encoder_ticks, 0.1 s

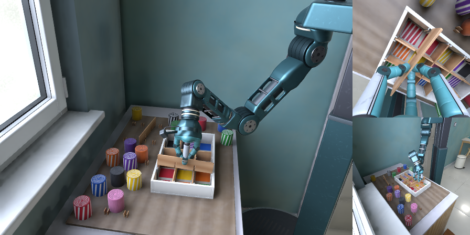R joints -59 36 96 36 -106 132, 281 450 107, 5 4 -100, 56 -83 0, 0, tips 0 -11 151, 6 3 152, -5 3 151. Torso joints 589. Base. Camera -206 1130 707, 55 -70 -46, -78 -63 3
1376,2458,3142,2459,840,3552,0,0,-11,151,6,3,152,-5,3,151,589,0,0,2048

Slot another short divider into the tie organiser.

1377,2451,3126,2457,853,3542,35,0,15,133,-28,-15,119,27,-16,120,589,0,0,2048
